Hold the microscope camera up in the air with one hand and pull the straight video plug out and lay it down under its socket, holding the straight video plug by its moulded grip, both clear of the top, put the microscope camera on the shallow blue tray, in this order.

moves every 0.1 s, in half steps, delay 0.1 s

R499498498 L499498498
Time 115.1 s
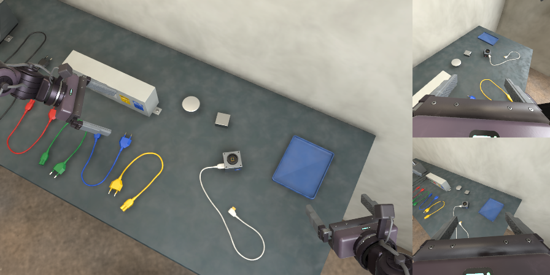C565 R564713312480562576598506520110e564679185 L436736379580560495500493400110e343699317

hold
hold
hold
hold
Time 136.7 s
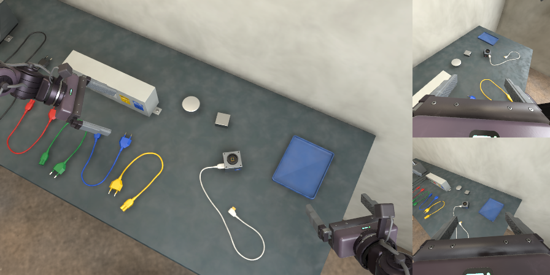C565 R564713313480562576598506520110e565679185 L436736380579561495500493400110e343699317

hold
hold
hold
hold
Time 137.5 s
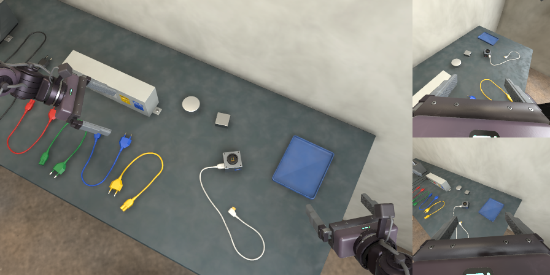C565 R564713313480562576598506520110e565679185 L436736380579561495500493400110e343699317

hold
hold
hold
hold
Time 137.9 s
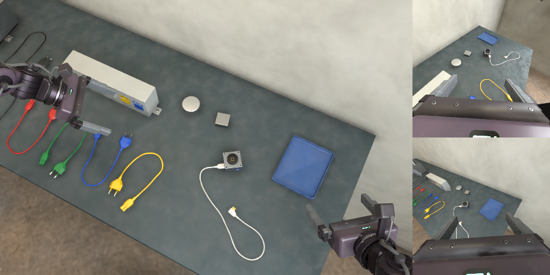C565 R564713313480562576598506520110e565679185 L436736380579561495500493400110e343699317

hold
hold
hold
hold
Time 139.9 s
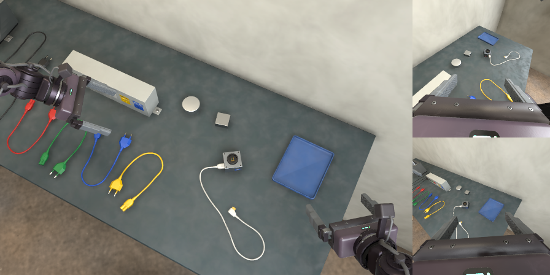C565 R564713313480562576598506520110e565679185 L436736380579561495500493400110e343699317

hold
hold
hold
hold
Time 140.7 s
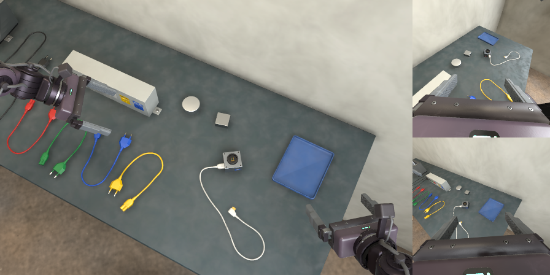C565 R564713313480562576598506520110e565679185 L436736380579561495500493400110e343699317

hold
hold
hold
hold
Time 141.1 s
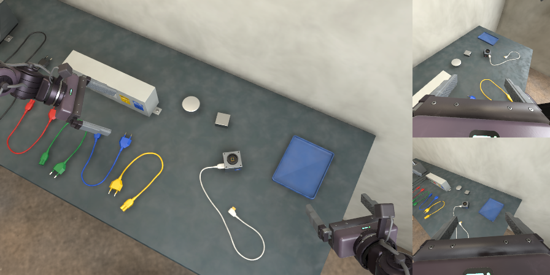C565 R564713313480562576598506520110e565679185 L436736380579561495500493400110e343699317

hold
hold
hold
hold
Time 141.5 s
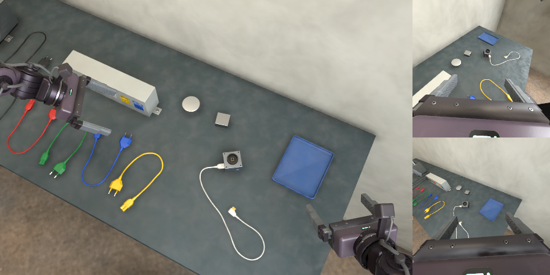C565 R564713313480562576598506520110e565679185 L436736380579561495500493400110e343699317

hold
hold
R498500497 L498500497
R498508497e502510503 L498508497e504510502
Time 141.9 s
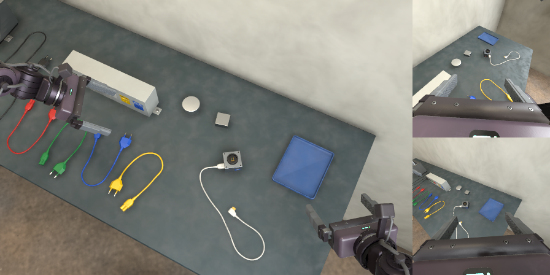C565 R564713313480562576598506520110e565679185 L436736380579561495500493400110e343699317

R500520496e502526503 L501520497e504524502
R499534498e503540505 L501534497e503538505
R499546498e503548505 L499544498e504546502
R499550498e502542503 L499550498e504544502
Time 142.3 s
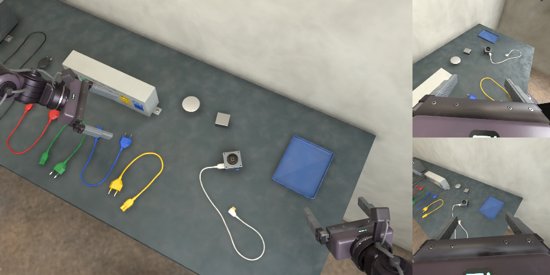C565 R564719312480562576598506520110e564683185 L436742379579561495500493400110e343703317

R499540498e502538503 L499542498e504538502
R500536496e502538503 L499536498e502536503
R498536497e502544503 L499536498e502540503
R499540498e503548505 L498540497e504546502
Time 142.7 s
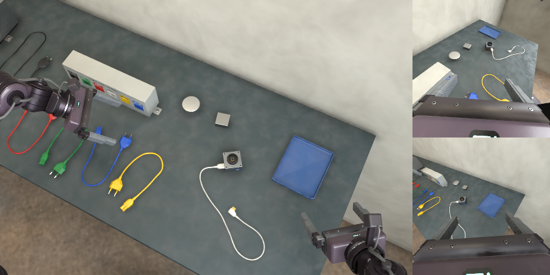C565 R564730312480562576598506520110e564694185 L436753379579561495500493400110e343715317

R500540500e503546505 L499540498e504544502
R499542498e503546505 L501542497e504542502
R498536497e502544503 L499534498e504540502
R498522497e504544507 L499524498e503538505
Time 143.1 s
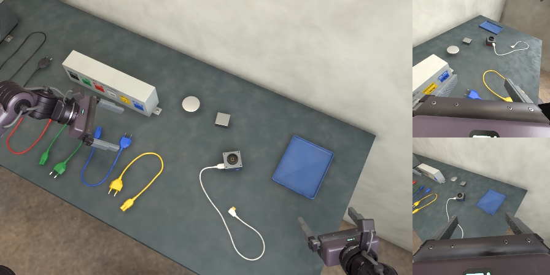C565 R564738312480562576598506520110e564701185 L436761379579561495500493400110e343722317

Re504530507 Le504524502
R499500498
hold
hold
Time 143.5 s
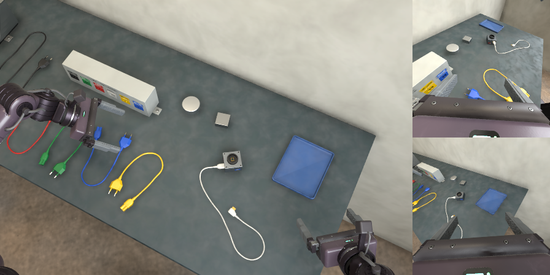C565 R564740312480562576598506520110e565707185 L436763380579561495500493400110e343727318

hold
hold
hold
R493502507498506501470 L502498496498498501460
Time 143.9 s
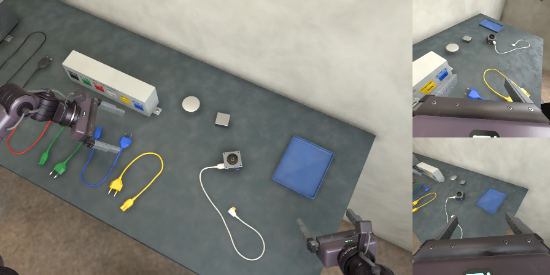C565 R563740312480562576598506520110e565707185 L436763380579561495500493400110e343727318

R485504517497514502500 L504496495496498500460
R475508528496522505500 L508494495493496500460
R467510538493530507500 L513494494489492502500
R463512543491534508500 L518492491486490504500
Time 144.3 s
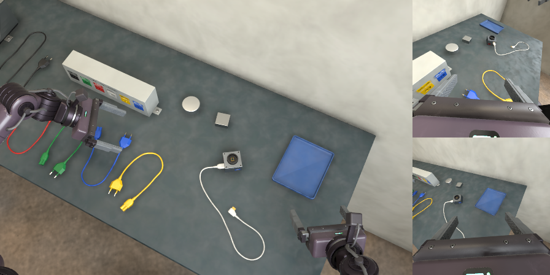C565 R560742317488564576599510507102e567710189 L438762379579561495503488401103e344727318

R463512543493536507500 L520490490486490504460
R462514541493536507500 L521490489483490504460
R462514541493534507500 L518488488483488504460
R462516541493534507500e500518612 L520488490483488504471
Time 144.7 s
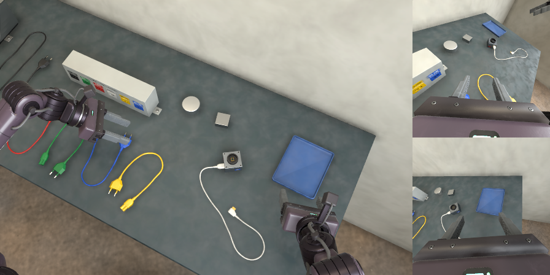C565 R551745329506569572596517476080e572725216 L443760377577563494513475404038e346728320

R462516541491534508500e495494610 L520488490483490504500
R462516541493534507500e491472604 L520488490483488504500
R459518540493534507500e485440595 L521488489483488504500
R460518538491536508500e479418592 L521488489483490504500e514498507
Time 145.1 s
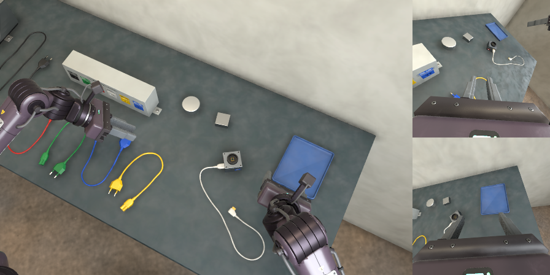C565 R542750339519574564585520452080e570718238 L448758375576564492522463410024e349728323

R462518537491536508500e468414590 L521490489483490504500e517494515
R464522537493534507500e455420586 L523492488483488504500e516496514
R466522536493534507500e446428582 L523492488483488504500
R465522534491536508500e434436583 L523494488483490504500
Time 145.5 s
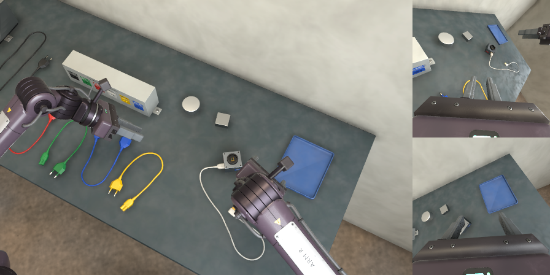C565 R535754347529579554570521432080e564704253 L452756373575565491530454416024e351727325

R463524535491536508500e426450581 L523496488483490504500e519496514
R463526535493534507500e422466574 L523500488483488504500e515492512
R464526533493534507500e418476569 L524502489483488504500e518496512
R464528533494534509500e414484565 L524504489483488504500
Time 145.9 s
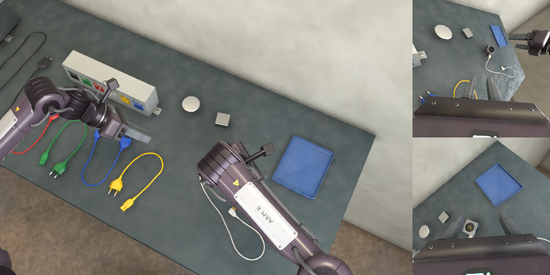C565 R526761356538584538545519413080e544691274 L458757371574566488539443428024e355726327

R464530533494534509500e411500562 L522506490483490504500
R467534531493534507500e410512556 L518508491486492504500
R471538526493532507500e410516549 L515508493489492502500
R479530519494524506500e427520535 L510506494492494503500
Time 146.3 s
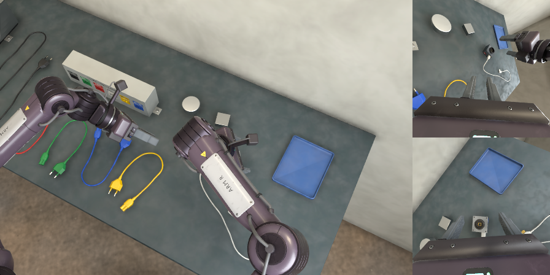C565 R519768364541588522519515403080e525692286 L462759370573566486545436438024e358727329

R485520510496516505500e450520523 L508502495497496502500
R494510502499508503500 L505498497498498501500
L502498496
hold
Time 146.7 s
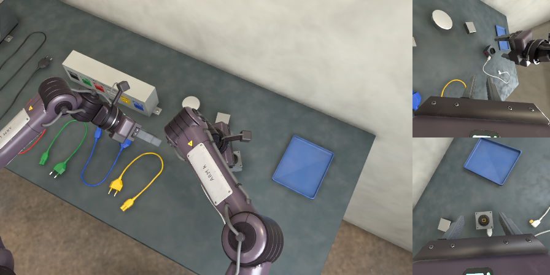C565 R516771366541590517512514402080e519694288 L463759370573567486547435440024e359727329

hold
hold
hold
R501498494 L500498496
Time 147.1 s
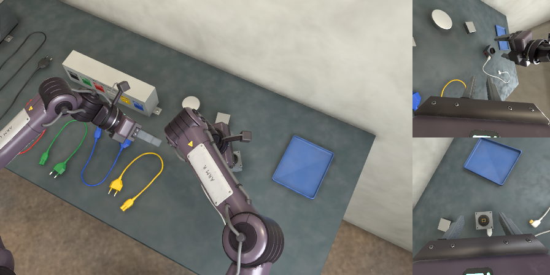C565 R516771366541590518512514402080e519694288 L463759370573567485547435440024e359727329

R503496493
R501496494 L501496494
hold
hold
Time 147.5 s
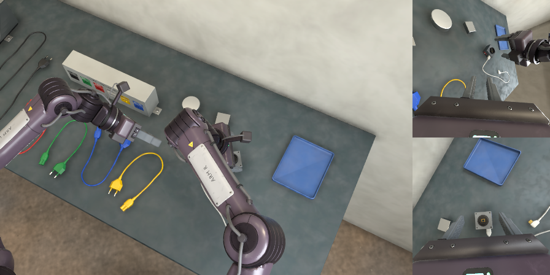C565 R516771365541590518512514402080e519694288 L463759369573567485547435440024e359727329

hold
hold
hold
hold
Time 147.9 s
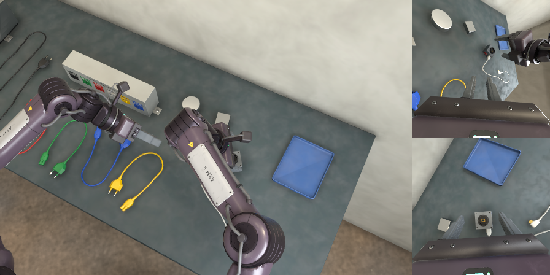C565 R516771365541590518512514402080e519694288 L463759369573567485547435440024e359727329

hold
hold
hold
hold
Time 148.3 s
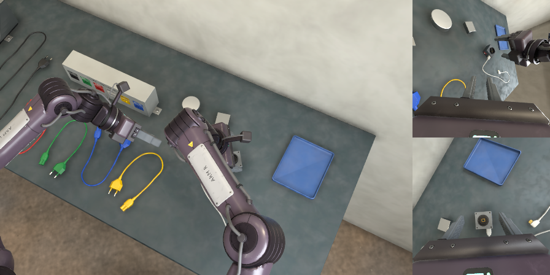C565 R516771365541590518512514402080e519694288 L463759369573567485547435440024e359727329

hold
hold
hold
hold
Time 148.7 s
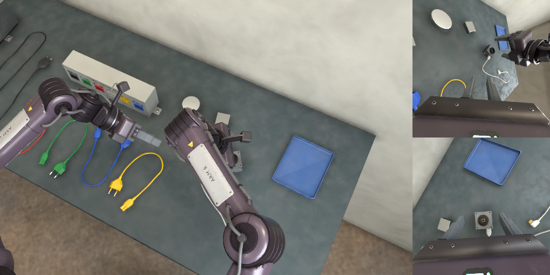C565 R516771365541590518512514402080e519694288 L463759369573567485547435440024e359727329

hold
hold
hold
hold
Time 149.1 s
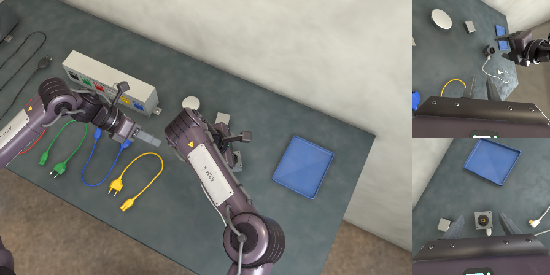C565 R516771365541590518512514402080e519694288 L463759369573567485547435440024e359727329

hold
hold
hold
hold
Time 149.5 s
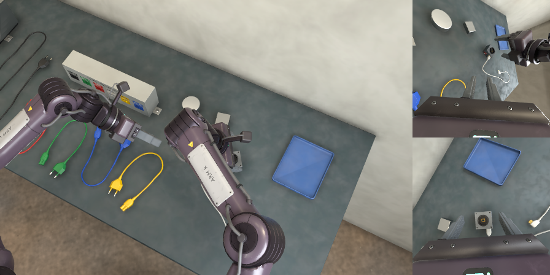C565 R516771365541590518512514402080e519694288 L463759369573567485547435440024e359727329

hold
hold
R502500496
R502508496496500498500
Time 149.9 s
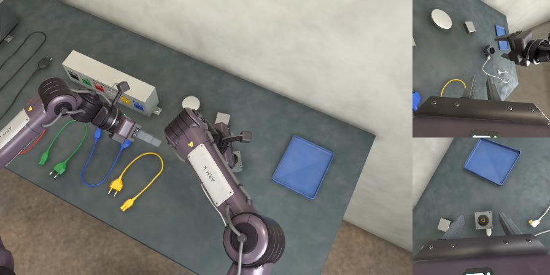C565 R517771365541590518512514402080e519694288 L463759369573567485547435440024e359727329

R502520496491502494500e453514516
R500536496485502488500e426526522
R501546497484500486500e416544525
R501550497487500491500e434552519
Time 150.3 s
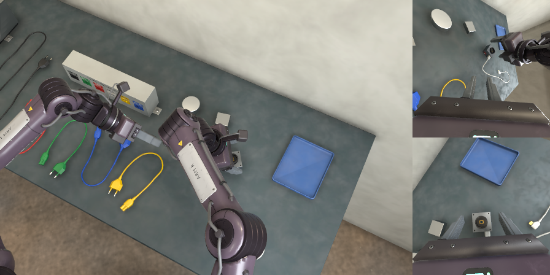C565 R517777365546588510512505401080e511696291 L463759369573567485547435440024e359728329

R502544499494500494500
R503532498
R502518496
hold
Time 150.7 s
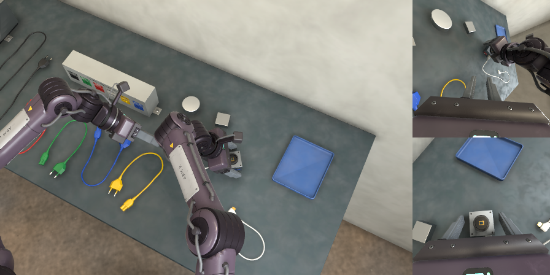C565 R517786366550587505512500401080e501706294 L463759369573567485547435440024e359727329

R500500496
R500500496500500500460
R501500494500500500460
R503498493500500500460
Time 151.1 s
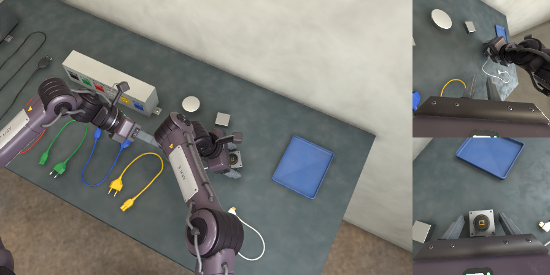C565 R517787366550587505512500401075e501706294 L463759369573567485547435440024e359727329

R503498493501500502460
R501498494501500502460
R502498496500500500460
R500498496500500500490
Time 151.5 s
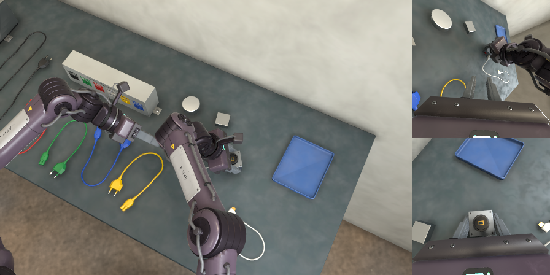C565 R517787366549587506512500401050e502706294 L463759369573567485547435440024e359727329

R500498496500500500490
R501498494500500500490
hold
hold
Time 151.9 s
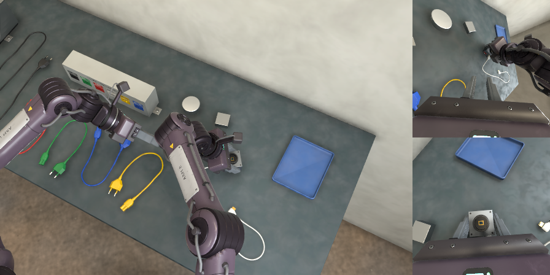C565 R517787366549587506512500401050e501706294 L463759369573567485547435440024e359727329

hold
hold
hold
hold
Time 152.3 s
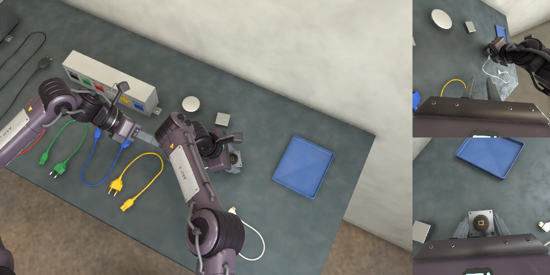C565 R517787366549587505512500401050e501706294 L463759369573567485547435440024e359727329

R503498493
hold
hold
hold
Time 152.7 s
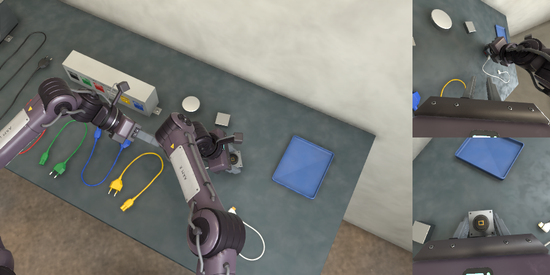C565 R517787366549587506512500401050e502706294 L463759369573567485547435440024e359727329

R501488494 L505498497
R501478494504500502500 L511498495
R502472496512498507500 L521496491
R502468496519496511500 L530494488
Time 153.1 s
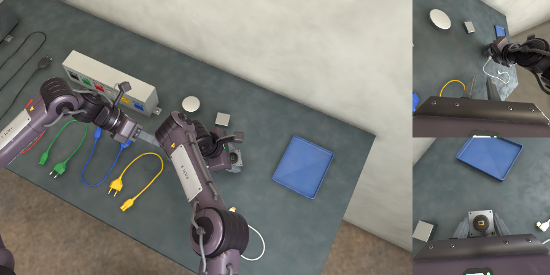C565 R517784366548587508512502401050e503703293 L464759369573567485547435440024e359728330

R501468497525494517500e583446470 L541494486
R498472501529492519500e584456465 L547494484
R497474502530492521500e584470460 L547494484
R497474502532492520500 L546494487
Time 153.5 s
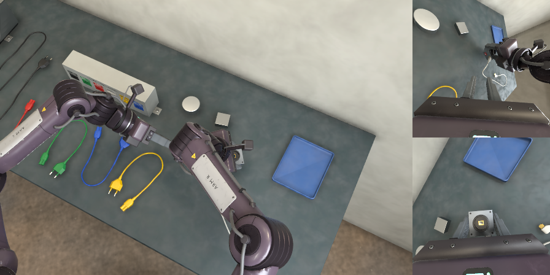C565 R517777366534589531515527405050e527690284 L475758366573567485547435440024e366729333

R497472499532492520500 L546494487
R497472499530492521500 L547494484
R498472501529492519500 L547494484
R499472498531492518500 L547494484
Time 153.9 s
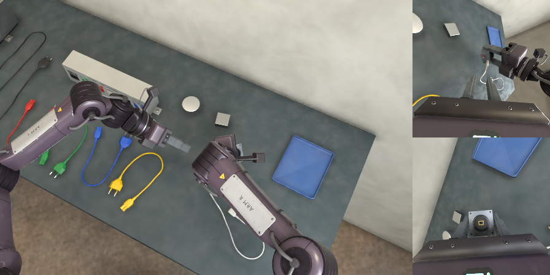C565 R516771367519583553515551415050e543688273 L485757363573567485547435440024e374729335

R499472498532492520500 L548494486
R501472497529492519500 L546494487
R501478497523494514500 L541494486
R501486497515496509500 L531496489
